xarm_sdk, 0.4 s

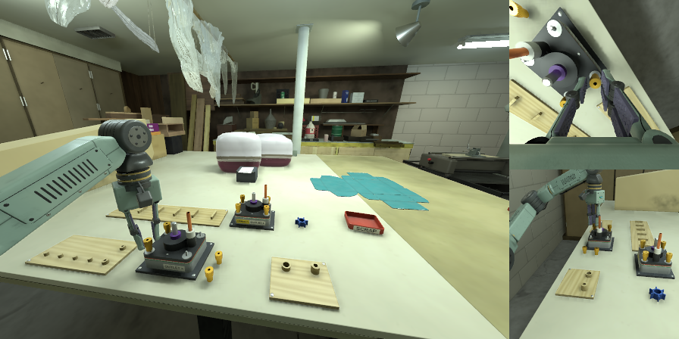R 678 79 94, 0 0 -100, -36 93 0, 24. Base. Camera 243 -35 372, 89 -36 -28, -37 -93 0
arm.set_servo_cartesian([677.5, 79.1, 93.7, -179.9, -0.1, -159.2])
arm.set_gripper_position(168)
base.move(0.0, 0.0, 0.0)

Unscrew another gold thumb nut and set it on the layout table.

arm.set_servo_cartesian([677.5, 79.2, 93.8, -179.9, -0.1, -204.0])
arm.set_gripper_position(98)
base.move(0.0, 0.1, 0.0)
